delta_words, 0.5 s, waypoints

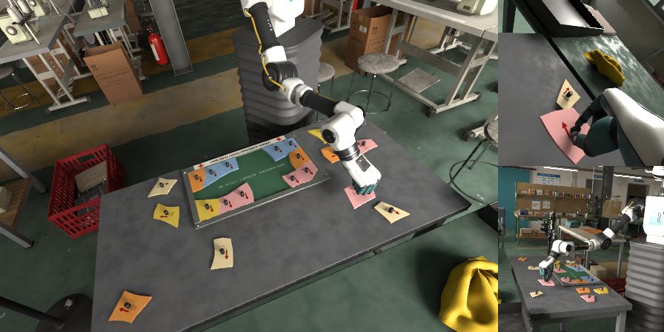R 268 667 492, 0 100 1, 68 0 -73, 2, tips 15 34 124, 16 57 126, 7 44 66, -10 41 59, -21 40 53. Base. Camera 737, -9 72 69, 99 13 0

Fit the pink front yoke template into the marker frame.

R left 124 up 1 away 93 cw 31 close 1t501507498i501493498m500500500r500500500l501499500 B500500500
